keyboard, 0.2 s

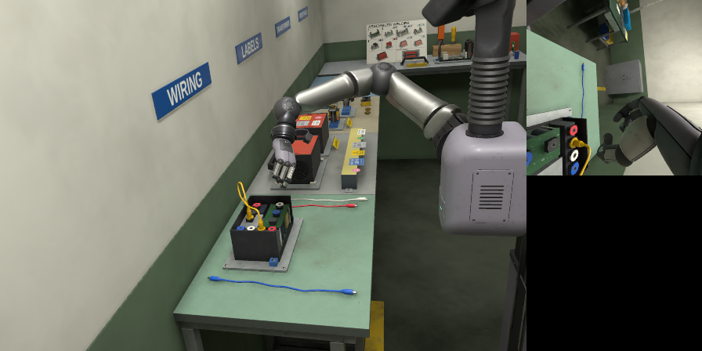R -18 476 1010, -43 89 -15, 24 -5 -97, 14, tips 14 21 90, 14 58 92, 5 37 62, -8 34 55. Base. Camera 1523, -5 40 91, 99 12 0

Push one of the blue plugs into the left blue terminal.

> d25 f15 s37 i2 e4 l10 x1
